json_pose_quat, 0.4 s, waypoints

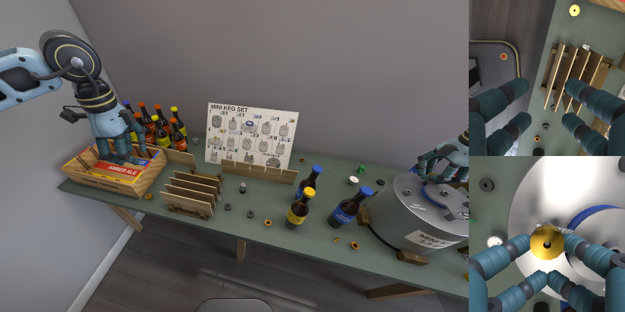R 460 -618 953, 0 0 -100, -100 5 0, 24, tips 19 -20 130, 19 20 131, -19 6 127, -19 -6 127. L 438 262 1072, 0 0 -100, 100 0 0, 30, tips 18 23 131, 19 -23 131, -19 -23 131, -19 23 131. Base. Head 0 45. Camera 135 -1 1369, 70 0 -71, 0 -100 0
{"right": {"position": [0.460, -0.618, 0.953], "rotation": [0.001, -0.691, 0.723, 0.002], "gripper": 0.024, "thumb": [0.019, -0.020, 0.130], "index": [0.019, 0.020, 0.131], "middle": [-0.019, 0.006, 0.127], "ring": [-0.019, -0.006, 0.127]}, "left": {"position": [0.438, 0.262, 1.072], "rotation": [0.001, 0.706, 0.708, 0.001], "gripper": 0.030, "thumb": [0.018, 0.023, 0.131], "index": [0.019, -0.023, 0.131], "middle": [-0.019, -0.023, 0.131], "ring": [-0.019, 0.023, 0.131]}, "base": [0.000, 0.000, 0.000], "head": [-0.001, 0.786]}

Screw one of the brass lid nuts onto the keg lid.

{"right": {"position": [0.468, -0.620, 0.953], "rotation": [0.001, -0.534, 0.845, 0.002], "gripper": 0.009, "thumb": [0.019, -0.009, 0.127], "index": [0.019, 0.003, 0.125], "middle": [-0.019, 0.002, 0.125], "ring": [-0.019, -0.002, 0.125]}, "left": {"rotation": [0.001, 0.706, 0.708, 0.000], "gripper": 0.031}}
